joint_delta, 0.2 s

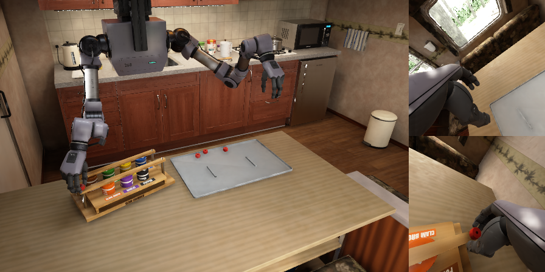R joints 16 9 96 -11 -81 30, 549 -377 965, -1 -1 -100, 85 -53 0, 32, tips 15 24 124, 23 70 126, 5 70 125, -11 40 64, -27 38 58. L joints 35 44 109 45 -101 14, 539 459 1214, 0 0 -100, -100 -1 0, 66, tips 15 -6 125, 24 -88 125, 5 -87 126, -11 -40 66, -27 -38 59. Torso joints 789. Base. Camera 1556 -329 1673, -80 37 -48, 42 91 1

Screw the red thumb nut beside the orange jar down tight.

R479593539752538264500t500500500i500500500m500500500r500501502l500500501 L501499500498499499500t500500500i500499500m500500499r500500499l500500500 B500500500
